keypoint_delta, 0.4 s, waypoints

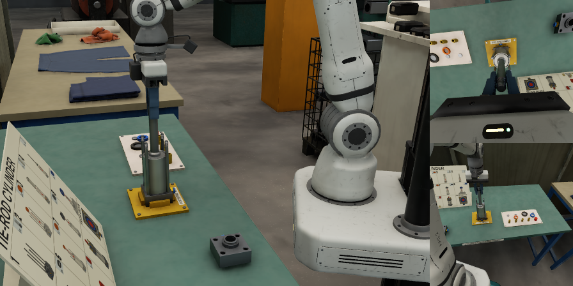R -134 342 994, 0 100 0, 30 0 -95, 20. Base. Camera 573, 0 39 92, 100 -1 0

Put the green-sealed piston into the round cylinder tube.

R500540501503499490497499510
